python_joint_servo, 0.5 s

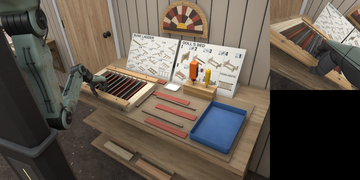R joints -20 -12 116 -21 -73 35, 477 92 895, 1 1 -100, 97 -24 0, 38, tips 19 28 149, 30 85 150, 8 85 149, -13 51 68. Torso joints 770. Camera -413 -659 1642, 73 40 -56, 41 -91 -12
arm.servo_j([-0.355, -0.217, 2.033, -0.358, -1.272, 0.617])
arm.gripper.move(0.038)
arm.move_thumb(0.019, 0.028, 0.149)
arm.move_index(0.030, 0.085, 0.150)
arm.move_middle(0.008, 0.085, 0.149)
arm.move_ring(-0.013, 0.051, 0.068)
torso.move(0.770)

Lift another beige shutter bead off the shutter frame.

arm.servo_j([-0.354, -0.219, 2.025, -0.359, -1.262, 0.620])
arm.gripper.move(0.049)
arm.move_thumb(0.019, 0.021, 0.149)
arm.move_index(0.031, 0.092, 0.150)
arm.move_middle(0.008, 0.092, 0.150)
arm.move_ring(-0.013, 0.051, 0.069)
